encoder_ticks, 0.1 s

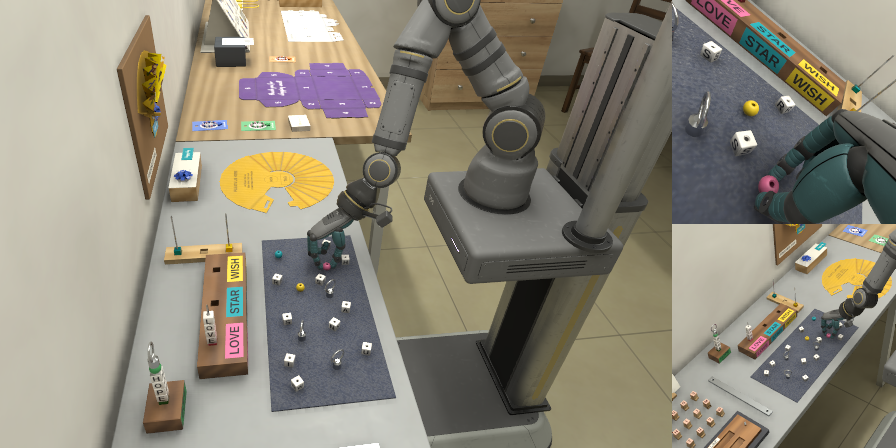R joints 33 33 42 138 28 -24 -29, 429 92 12, 0 18 -98, 100 1 0, 6, tips 12 24 105, 14 48 106, 5 37 61. Torso joints 539. Camera 546 812 665, -15 -78 -60, -99 15 5
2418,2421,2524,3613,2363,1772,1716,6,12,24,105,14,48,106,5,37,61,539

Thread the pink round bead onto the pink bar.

2419,2416,2526,3615,2365,1775,1717,0,13,28,104,14,44,104,5,37,59,539
